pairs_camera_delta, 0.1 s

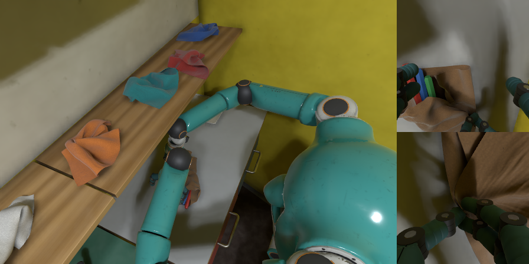R -104 146 989, -13 67 73, 85 45 -26, 0, tips 0 -6 146, 12 6 148, -12 0 146. L -113 211 845, -25 57 79, -87 -48 7, 98, tips 0 58 146, 12 -57 147, -12 -57 147. Base. Camera 1659, -7 -70 -71

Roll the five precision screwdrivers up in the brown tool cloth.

R: position x=+0 y=+0 z=+0 rotation rx=+0.1 ry=-0.1 rz=+0.0 thumb thumb_x=+0 thumb_y=+8 thumb_z=-4 index index_x=+0 index_y=-10 index_z=-4 middle middle_x=+0 middle_y=-2 middle_z=-1 | L: position x=+0 y=+0 z=+0 grip=+1 thumb thumb_x=+0 thumb_y=+0 thumb_z=+0 index index_x=+0 index_y=+0 index_z=+0 middle middle_x=+0 middle_y=+0 middle_z=+0 | base forward=+0 left=+0 turn_left=+0.0
